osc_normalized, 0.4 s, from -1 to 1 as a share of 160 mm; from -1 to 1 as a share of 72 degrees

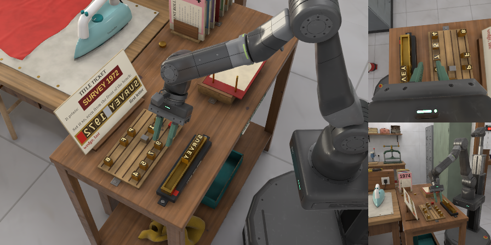R 588 4 83, 27 46 -85, 86 -51 0, 32. Base. Camera 533 726 1124, -1 -60 -80, -100 2 -1

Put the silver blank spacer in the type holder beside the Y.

[0.311, -0.214, -0.094, 0.003, -0.001, -0.003, 0.42, 0.000, 0.000, 0.000]
